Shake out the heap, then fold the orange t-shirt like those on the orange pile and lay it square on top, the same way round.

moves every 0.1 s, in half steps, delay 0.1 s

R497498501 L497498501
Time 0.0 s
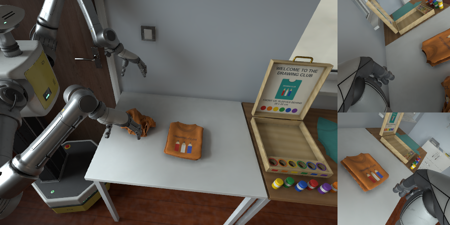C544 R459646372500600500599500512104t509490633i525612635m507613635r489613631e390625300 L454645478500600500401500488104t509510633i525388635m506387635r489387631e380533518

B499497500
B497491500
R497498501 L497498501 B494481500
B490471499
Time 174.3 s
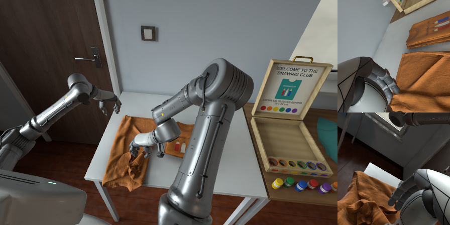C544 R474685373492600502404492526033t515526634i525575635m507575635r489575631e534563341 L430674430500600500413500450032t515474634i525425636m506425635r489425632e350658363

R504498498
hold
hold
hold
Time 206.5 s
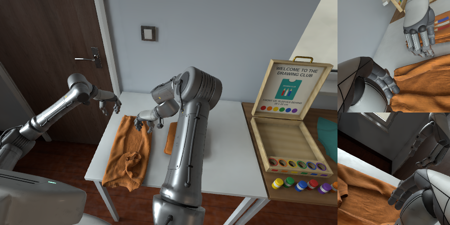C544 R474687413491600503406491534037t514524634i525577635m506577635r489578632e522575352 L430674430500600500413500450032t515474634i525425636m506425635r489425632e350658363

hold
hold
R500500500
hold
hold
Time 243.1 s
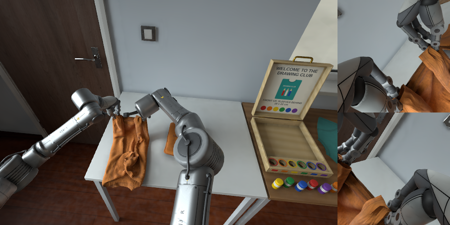C544 R474669417501599513483487598000t517542635i526555636m510557638r489551631e524595316 L438669418501599513450511414000t517456635i526446636m508444636r489448631e370655329

R498480443505500499500t505536483 L498482443505500499500t504468485
R498486441504500500500t505536483 L497484442505500499500t504468485
R496492440505500499500t505536483 L499492442505500499500t504468485
R499500439507500500500t505536483 L498500441507500500500t504468485
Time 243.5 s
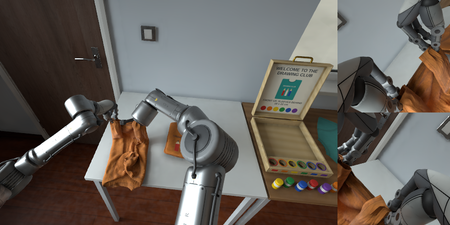C544 R473667406501598518483483597000t517542635i526555636m510557638r489551631e526582311 L437666407502598517450516415000t517456635i526446636m508444636r489448631e364661325

R499508439508500498500t505536483e481452484 L499510442509500501500t504468485
R499518439508500498500t505536483 L499518442509500501500t504468485
R498524443508502498500t505536483 L500524444510500499500t504468485
R499530446508502498500t505536483 L498528448510500499500t504468485
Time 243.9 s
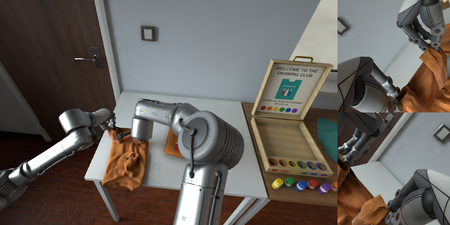C544 R473669395502597524482477596000t517542635i526555636m510557638r489551631e524574308 L437669397502597524451522416000t517456635i526446636m508444636r489448631e360667321

R500532449510500499500t505536483 L499532451509502501500t504468485
R500534449510500499500t505536483 L499532451509500501500t504468485
R499534451512500500500t505536483 L499534451510500499500t504468485
R500536453513500498500t505536483 L500538453513500498500t504468485
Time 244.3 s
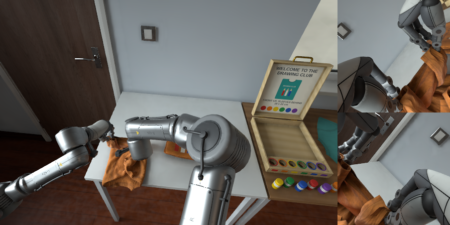C544 R472677384502595532482469594000t517542635i526555636m510557638r489551631e530578308 L437676386503595532451529418000t517456635i527446636m508444636r489448631e355678311

R499538455513500498500t505536483e511540513 L499540455514500499500t504468485
R499542455513500498500t505536483e505544515 L499542458513500501500t504468485
R498540460513500498500t505536483e504548516 L500540461512500500500t504468485
R499538467513500498500t505536483e500544516 L500538468510500499500t504468485
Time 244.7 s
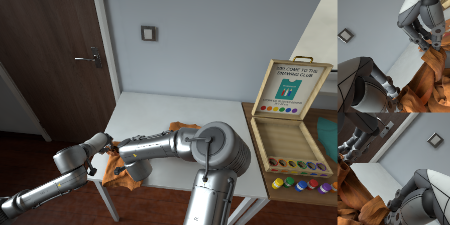C544 R472685376504591540482461590000t517542635i526555636m510557638r489551631e532586311 L436685377503591541451537421000t517456635i527446636m508444636r489448631e352688302

R501530475510500499500t505536483 L501530475508500498500t504468485
R499524481507500500500t505536483 L501524482505500499500t504468485
R500512488t505536483 L500512488t504468485
R501506494t505536483 L501504494502500501500t504468485
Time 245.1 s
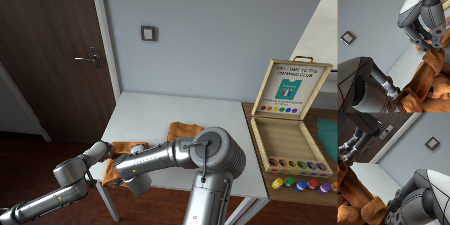C544 R472690373504589545482456588000t517542635i526555636m510557638r489551631e532592312 L436690374504589545451541423000t517456635i527446636m508444636r489448631e351693296

Rt505536483 Lt504468485
Rt505536483 Lt504468485
Rt505536483 Lt504468485
Rt505536483 Lt504468485
Rt505536483 Lt504468485
Rt505536483 Lt504468485
R501502494503500499500t505536483 L499504495503500499500t504468485
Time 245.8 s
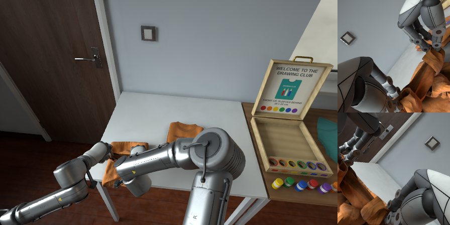C544 R472690372504589545482456588000t517542635i526555636m510557638r489551631e532592313 L436690374504589545451541423000t517456635i527446636m508443636r489448631e351693296

R498510487504500500500t505536483e491512507 L500508488504500500500t504468485
R485524475503498502500t505536483e392462518 L498514483505500499500t504468485
R492526474504500500500t505536483e285420515 L499516481507500500500t504468485
R501512482509502496500t505536483e223424493 L494518478508500498500t504468485
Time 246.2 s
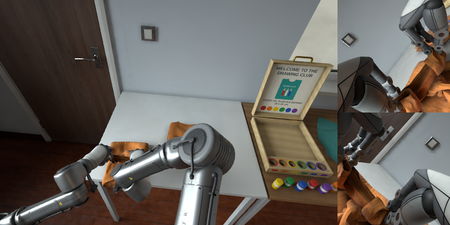C544 R471695369502588547481454587000t517542635i526555636m510557638r489551631e512585315 L436693371504587548451544425000t517456635i527446636m508443636r489448631e350696291

R507506483514502496500t505536483e261474480 L496520475510500499500t504468485e489518468
R506512478514502496500t505536483e354522488 L498526471512502500500t504468485
R505524473514502496500t505536483e429546502 L501528470513502501500t504468485
R504530470514502496500t505536483e462554510 L504530470513500498500t504468485
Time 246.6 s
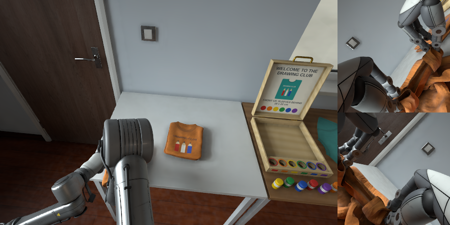C544 R471697366504584554481448583000t517542635i526555636m510557638r489551631e481582313 L435697367505584554451549428000t517456635i527446636m508443636r489448631e348699286

R501528470515502497500t505536483e472556512 L501528470513500498500t504468485
R498526471514502499500t505536483 L498526471514500499500t504468485
R498522476512500500500t505536483 L498520476512500500500t504468485
R499514481508500498500t505536483 L499514481507500500500t504468485
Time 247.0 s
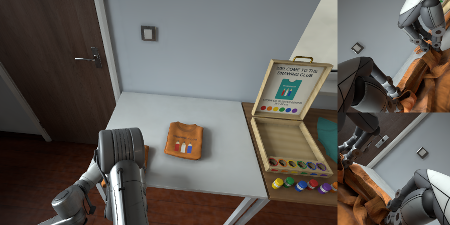C544 R471703360505578562481439577000t517542635i526555636m510557638r489551631e474595315 L435703361506578563451557434000t517456635i527446636m508443636r489448631e347705273

R502506489505500499500t505536483 L502508489504500500500t504468485
Rt505536483 Lt504468485
R501500498t505536483 Lt504468485
Rt505536483 Lt504468485
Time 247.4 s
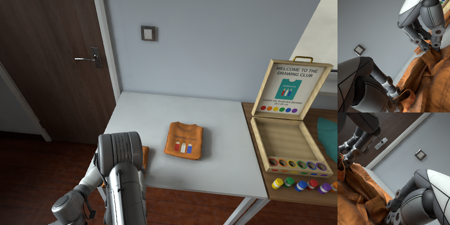C544 R471704359506576564481438576000t517542635i526555636m510557638r489551631e474597316 L435704360506577564451558435000t517456635i527446636m508443636r489448631e347706271

Rt505536483 Lt504468485
Rt505536483 Lt504468485
Rt505536483 Lt504468485
R503500499t505536483 L501498498t504468485
Rt505536483 Lt504468485
Rt505536483 Lt504468485
Rt505536483 Lt504468485
Rt505536483 Lt504468485
Rt505536483 Lt504468485
Rt505536483 Lt504468485
R501500494495500501500t505536483 L500500496496500500500t504468485
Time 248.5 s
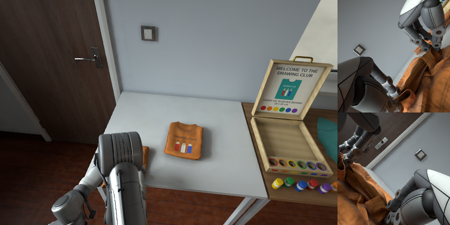C544 R471704359506576564481438576000t517542635i526555636m510557638r489551631e474598316 L435704360506577564451558435000t517456635i527446636m508443636r489448631e347706271

R501502491490500501500t505536483 L501502494491500499500t504468485
R502502489487500502500t505536483e518484501 L501502491488500500500t504468485
R502502489487500502500t505536483e524484503 L502502489487500502500t504468485
R502502489487500502500t505536483e524482503 L503502490487500502500t504468485
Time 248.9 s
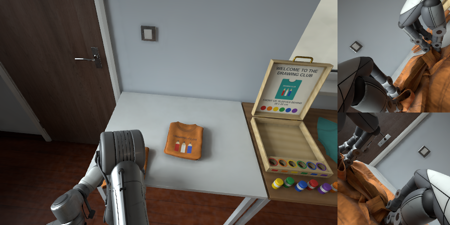C544 R471705357505581558481444581000t517542635i526555636m510557638r489551631e477594316 L435705359506581558451553430000t517456635i527446636m508443636r489448631e347705272

R502502489487500502500t505536483e522484502 L503502490487500502500t504468485
R501502494490500501500t505536483e518490501 L500502493t504468485
R500500496t505536483 Lt504468485
Rt505536483 Lt504468485
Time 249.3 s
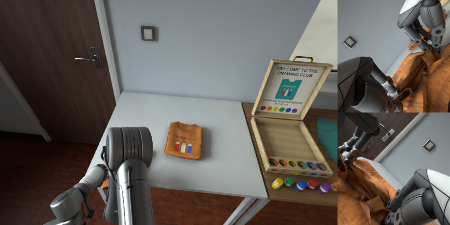C544 R471706356505585553482449584000t517542635i526555636m510557638r489551631e479592316 L435706357505584553451549428000t517456635i527446636m508443636r489448631e347705274

Rt505536483 Lt504468485
Rt505536483 Lt504468485
Rt505536483 Lt504468485
Rt504532486i495482492m496488493r500503501 L501498498498500499500t503472487i495515493m498510495r500498501
Rt500512494i499501499m498503497r500509501 L502498497497500501500t500492495i498499499m499496498r500491501
R502500497497500501500t497486499i501521501m498518499r500528502 L502498497496500500500t496518500i499478502m499482500r500473501
R503500495493500500500t496473500i501526500m499525499r500530501e518494501 L503498495493500500500t496526500i497470500m499477500r500472500
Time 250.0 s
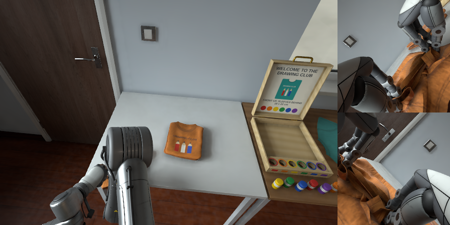C544 R471706356505585552482449584000t517544634i526559637m507559636r489557632e480592316 L435706357505585552451548427000t518455633i528444636m507441635r489443632e347704275

R501500494491500499500t495469500i499523499m499522499r500520499e528490503 L501498494492500502500t495531501m499475500
R501500491490500501500t497482499i498515498m499514499r500508498 L501498491490500501500t497517499i498485498m500486499r500490499
R502500489490500501500t499495499i498506499r500505499e533490503 L500498488490498501500t499506499i499495499r500494499
R500498488490498501500e536488502 L500498488487498502500
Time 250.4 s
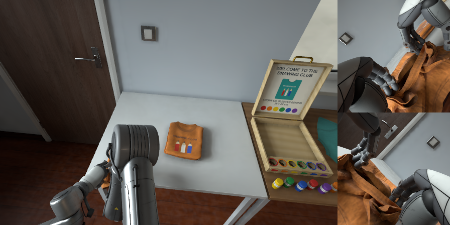C544 R471706355505588547482454587052t513515634i525584636m506583635r489582632e483590316 L435706356505588547451543425052t513484634i525416636m506416635r489418632e347704276

R500498488490500501500r500503500e536488502 L503500488487500502500
R501500487487500502500e532488500 L501500487487500502500
R500500484487500502500e532490500 L500498484490500501500
R498498483487500502500e531490499 L500498484490500501500
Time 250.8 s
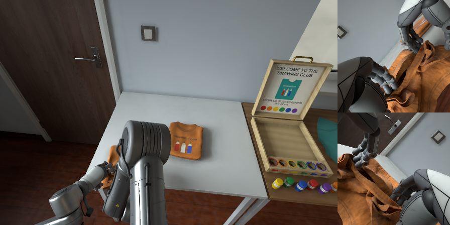C544 R471707352504592539482462591054t513516634i524586636m506586635r489586632e492587316 L435707353503592539451535420054t513485633i525415635m507414635r489414631e348703278

R499498481488500500500e531492499 L499498481487500502500
R499498481490500501500e531492499 L499498481487500502500
R500500479489500503500e531494499 L500498479488500500500
R499500478487500502500e529492498 L499500478488500500500
